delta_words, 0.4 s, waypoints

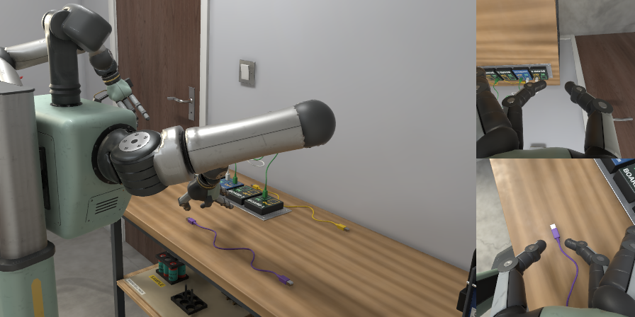R -105 572 1310, -24 77 59, 92 -1 39, 30, tips 0 -25 145, 23 103 129, 0 23 146, -23 103 129. L -359 387 1639, 37 90 23, -52 0 85, 29, tips 0 24 145, 23 -103 129, 0 -23 147, -23 -103 129. Base. Camera 1427, 1 30 95, 100 -4 0

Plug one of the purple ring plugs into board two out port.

R left 7 down 40 away 24 tipaway 0 close 1t500500500i500500500m500500500r500500500 L right 0 tipaway 0 close 1t500499500i500500500m500501500r500499500 B500500500
